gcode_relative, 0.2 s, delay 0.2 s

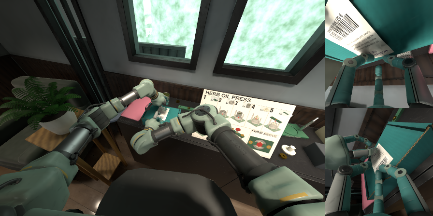R 552 80 97, 92 -18 -34, -34 6 -94, 13, tips 0 -27 146, 7 4 146, -7 4 146. L 672 53 95, 37 -38 -85, 34 90 -26, 26, tips 0 20 146, 18 -10 146, -18 -11 147. Base. Head 6 43. Camera 107 10 607, 72 8 -69, 10 -99 0

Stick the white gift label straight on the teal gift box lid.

T1 G91 G1 X-0.9 Y-2.0 Z0.9 A0.2 B0.3 C0.0 S15.1
T1 M100 (thumb) 0.0 1.0 0.0
T1 M100 (index) 8.2 3.9 0.5
T1 M100 (middle) -9.0 3.8 0.4
T2 G91 G1 X-0.7 Y0.4 Z2.4 A0.0 B0.0 C0.0 S31.1
T2 M100 (thumb) 0.0 0.3 1.2
